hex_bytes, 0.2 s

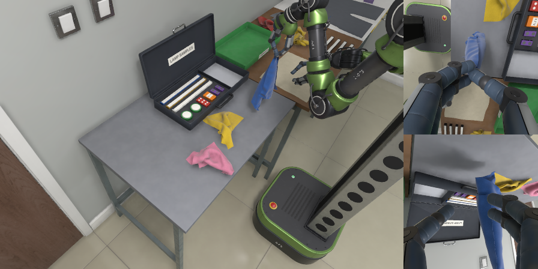R 480 757 995, -72 69 3, -2 3 -100, 45, tips 0 -31 145, 12 30 146, -12 31 147. L 340 597 936, 2 100 -2, -78 3 62, 0, tips 0 6 145, 12 -3 147, -12 -5 147. Base. Camera 1761, 4 77 63, 100 -5 0

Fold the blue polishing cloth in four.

7D48AF87B8EE6BA8C6A568008008008008008008008008007FC7FE7FF800800800FFD800800800800800800800800800800800800
